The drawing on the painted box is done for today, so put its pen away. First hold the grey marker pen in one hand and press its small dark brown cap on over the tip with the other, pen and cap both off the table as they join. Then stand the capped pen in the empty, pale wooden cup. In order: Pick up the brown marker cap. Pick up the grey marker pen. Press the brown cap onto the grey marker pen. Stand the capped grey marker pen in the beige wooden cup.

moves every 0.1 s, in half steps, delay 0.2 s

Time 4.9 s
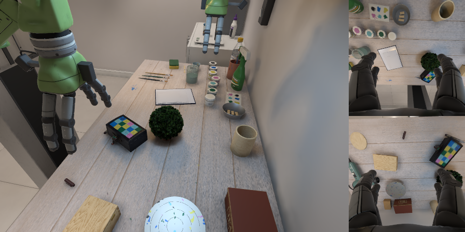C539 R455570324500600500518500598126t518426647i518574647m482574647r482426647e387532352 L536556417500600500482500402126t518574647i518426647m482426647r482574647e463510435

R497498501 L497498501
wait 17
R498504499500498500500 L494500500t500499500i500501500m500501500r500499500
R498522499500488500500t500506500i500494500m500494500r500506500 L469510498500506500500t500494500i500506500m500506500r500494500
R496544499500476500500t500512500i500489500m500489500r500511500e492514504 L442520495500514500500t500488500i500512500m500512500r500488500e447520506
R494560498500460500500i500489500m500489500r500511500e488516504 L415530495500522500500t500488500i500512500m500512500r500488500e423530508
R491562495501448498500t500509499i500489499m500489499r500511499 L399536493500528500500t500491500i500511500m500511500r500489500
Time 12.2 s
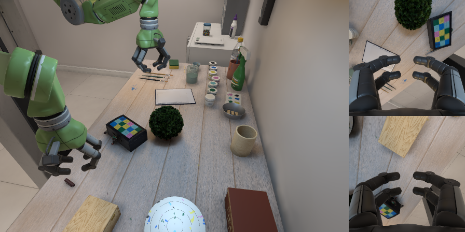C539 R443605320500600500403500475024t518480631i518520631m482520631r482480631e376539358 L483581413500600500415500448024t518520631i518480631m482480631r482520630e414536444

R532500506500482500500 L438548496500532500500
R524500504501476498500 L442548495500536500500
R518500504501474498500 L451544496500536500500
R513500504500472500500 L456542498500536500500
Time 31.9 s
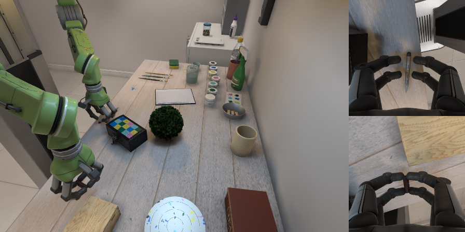C539 R441625317493600497449494414003t519488629i518507629m482510631r482490630e379550356 L427635404500600500409500542022t518519631i518481631m482482631r482518631e392548468

L492522504500506500500
L494524504
L497516501
hold
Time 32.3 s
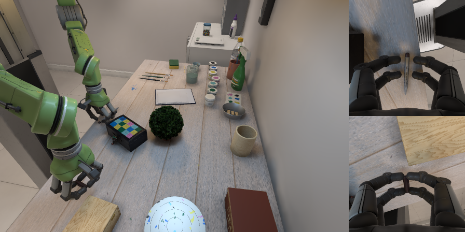C539 R441625317493600497449494414003t519488629i518507629m482510631r482490630e378550356 L426638405500600500410500543023t518519631i518480631m482481631r482519631e392548468

L497506501
hold
hold
Lt500495500i500505500m500505500r500495500
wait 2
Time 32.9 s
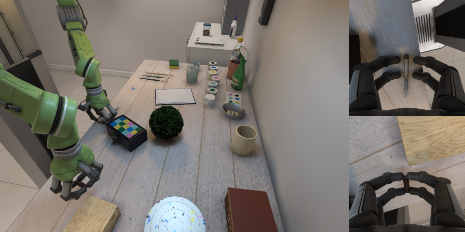C539 R441625317493600497449494414003t519488629i518507629m482510631r482490630e379550356 L426639405500600500410500544023t518519630i518480630m482480630r482520630e392548468

Lt500497501i500504501m500504501r500496501
Li500504501m500504501r500496501
Lt500498501i500504501m500504501r500496501
L499506502500500500500t500497500i500505500m500505500r500495500
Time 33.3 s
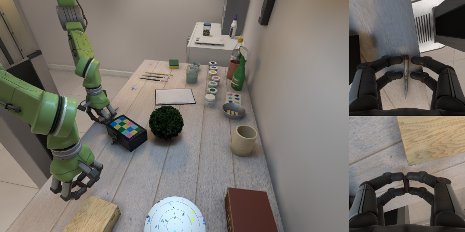C539 R441625317493600497449494414003t519488629i518507629m482510631r482490630e379550356 L426639404500600500410500544014t518515630i518485630m482485630r482515630e392549468

Lt500497500i500505500m500505500r500495500
Lt500501500i500501500m500501500r500499500
Lt500498498i500505497m500505497r500495497
hold
Li500504498
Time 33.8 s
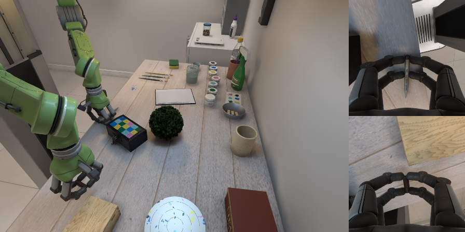C539 R441625317493600497449494414003t519488629i518507629m482510631r482490630e379550356 L426639404500600500410500544007t518512631i518489631m482489631r482512631e392548468

hold
Lm500504499
hold
R504492501 L499492504
R509480503 L499472504
R517462506 L500442500
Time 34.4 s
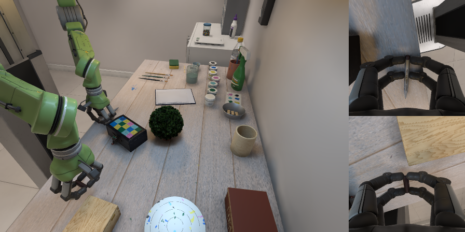C539 R441625317493600497449494414003t519488629i518507629m482510631r482490630e379550356 L426639404500600500410500544007t518512629i518489630m482489630r482511630e392549468

R524446510 L500416500i500503498m500504497e490488518
R528432511501506498500 L504400501503510503500t500498499i500504498m500505497r500495498
R530428512501514498500t500506496m500486490 L510396501507530511500i500505497m500506497r500494497
R526432511503522499500i500491496m500484489r500511495 L515404499511548516500t500497499i500506497m500506497r500493497
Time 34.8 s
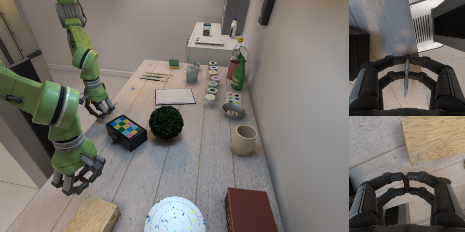C539 R444618318494600496449494414003t519488629i518507629m482510631r482490630e380549355 L426629405500600499410500544005t518512629i518490630m482490630r482511630e391546471

R523442508502528501500t500508495i500489494m500483487r500513493 L520420498516560520500t500496498m500507496r500492496
R516456508502532501500m500482487 L522434497521564520500i500507496m500508495r500491495
R513466506502532501500 L526446498523566518500i500508496m500509495r500490495
R510470508504532501500 L526454498527566515500t500495497i500509495r500490494
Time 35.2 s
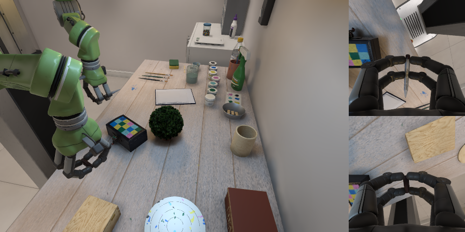C539 R449604320494600498438495422003t519488629i518507630m482510631r482490629e383546353 L428610405492599507427489568005t518511629i518491629m482490630r482511630e392544465

R508474509504532501500e510498495 L526460498528568511500m500510494r500489494e539468439
R506476508504532501500 L528464497528568510500t500494496i500510494m500511493r500488493
R506480508504530501500 L528470499528566505500i500511493m500512493r500487492
R505482510504530501500 L528474497529566501500t500493496i500512493r500486492
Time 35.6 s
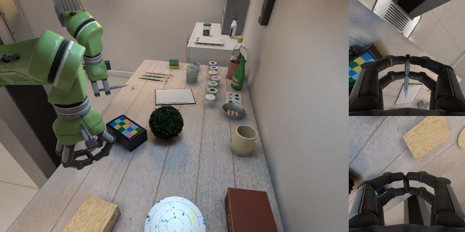C539 R452598322494600501422496438003t519488629i518507630m482510631r482490629e386545352 L433600405490595528466470589005t518511630i518491630m482490630r482511630e400540453

R505482510504530501500 L528474497528566499500i500512492m500513492r500486491
R504484512506532502500 L528476497528564497500t500492495i500513492r500485491
R502486511506532500500 L530478499528564493500
R504488514504530499500 L530482498525566489500
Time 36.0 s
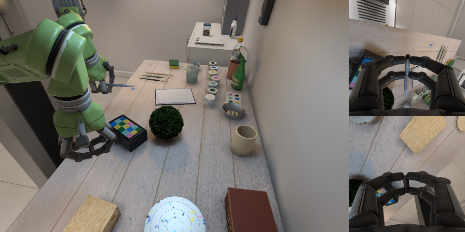C539 R453594323494600505410496457003t519488629i518507630m482510631r482490629e388545351 L440594405506587548510451587005t518511630i518491629m482490629r482511630e404535445

R503488516504530499500 L532484498523566487500
R504490518504530501500 L532486498523566482500
R504492518506532500500 L535486497522566480500
R506492521506532500500 L535488495518566479500
